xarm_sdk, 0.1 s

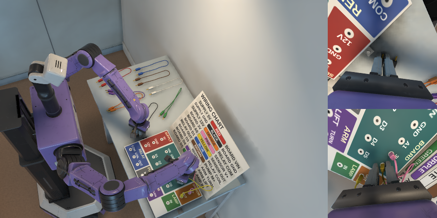R 528 -394 57, -1 2 -100, 61 79 1, 22. L 413 -86 17, 0 0 -100, -69 72 0, 10. Base. Camera 206 -811 1454, 22 49 -84, 95 -32 6
right.set_servo_cartesian([527.7, -393.5, 56.7, 179.6, -1.3, 142.3])
right.set_gripper_position(202)
left.set_servo_cartesian([412.7, -85.6, 17.1, -179.9, -0.1, -136.1])
left.set_gripper_position(94)
base.move(0.0, 0.0, 0.0)

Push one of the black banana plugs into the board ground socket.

right.set_servo_cartesian([527.8, -393.7, 61.5, 179.6, -1.3, 142.3])
left.set_servo_cartesian([412.8, -85.7, 21.5, -179.9, -0.2, -136.1])
left.set_gripper_position(3)
